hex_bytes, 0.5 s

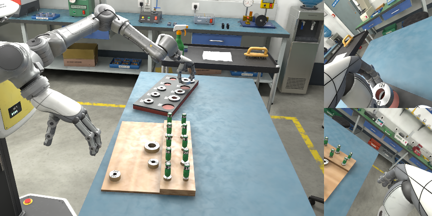R -207 433 638, 0 100 0, 99 0 -15, 104, tips 9 -10 133, 25 112 135, 7 113 135, -11 113 131. L 150 618 1544, 3 100 2, -85 4 -53, 46, tips 13 -18 134, 26 -80 136, 7 -81 135, -11 -46 60. Base. Camera 694, 2 46 89, 100 -3 0

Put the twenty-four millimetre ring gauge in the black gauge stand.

8008008008008008000008008008008008008008008008008008008008058108A17ED8237FEB1D800800800800800800800800800800800800800800800
